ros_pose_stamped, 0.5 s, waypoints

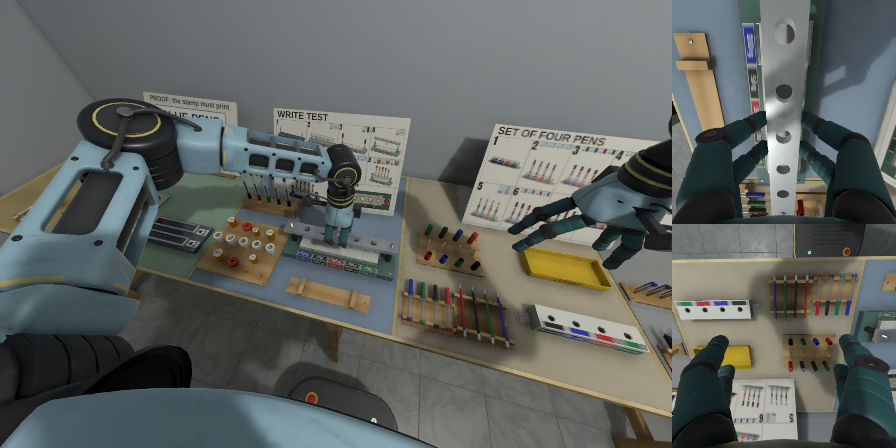R 435 -292 255, 0 0 -100, 0 100 0, 112, tips 19 -66 131, 19 66 131, -19 66 131, -19 -66 131. L 480 105 85, -1 0 -100, 100 1 -1, 28, tips 19 22 130, 19 -22 130, -19 -22 130, -19 22 130. Base. Head 15 50. Camera 127 19 568, 62 17 -77, 26 -97 0
right_pose: {position: {x: 0.4349, y: -0.2922, z: 0.2549}, orientation: {x: 0.000, y: -1.000, z: 0.000, w: 0.001}}
right_gripper: {position: 0.1117}
right_thumb: {thumb_x: 0.0186, thumb_y: -0.0659, thumb_z: 0.1311}
right_index: {index_x: 0.0186, index_y: 0.0658, index_z: 0.1312}
right_middle: {middle_x: -0.0186, middle_y: 0.0657, middle_z: 0.1312}
right_ring: {ring_x: -0.0186, ring_y: -0.0657, ring_z: 0.1312}
left_pose: {position: {x: 0.4798, y: 0.1045, z: 0.0845}, orientation: {x: -0.705, y: -0.709, z: 0.003, w: 0.002}}
left_gripper: {position: 0.0280}
left_thumb: {thumb_x: 0.0185, thumb_y: 0.0218, thumb_z: 0.1298}
left_index: {index_x: 0.0186, index_y: -0.0224, index_z: 0.1304}
left_middle: {middle_x: -0.0186, middle_y: -0.0224, middle_z: 0.1304}
left_ring: {ring_x: -0.0186, ring_y: 0.0218, ring_z: 0.1303}
base: {forward: 0.0000, left: 0.0000, turn_left: 0.000}
head: {pan: 0.263, tilt: 0.871}

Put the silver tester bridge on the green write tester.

right_pose: {position: {x: 0.4353, y: -0.2921, z: 0.2546}, orientation: {x: 0.000, y: -1.000, z: 0.000, w: 0.001}}
right_index: {index_x: 0.0186, index_y: 0.0657, index_z: 0.1312}
left_pose: {position: {x: 0.4814, y: 0.1015, z: 0.0849}, orientation: {x: -0.705, y: -0.709, z: -0.002, w: -0.001}}
left_gripper: {position: 0.0132}
left_thumb: {thumb_x: 0.0185, thumb_y: 0.0074, thumb_z: 0.1249}
left_index: {index_x: 0.0186, index_y: 0.0013, index_z: 0.1208}
left_middle: {middle_x: -0.0186, middle_y: 0.0014, middle_z: 0.1209}
left_ring: {ring_x: -0.0186, ring_y: -0.0016, ring_z: 0.1209}
base: {forward: 0.0001, left: 0.0000, turn_left: 0.000}
head: {pan: 0.263, tilt: 0.870}
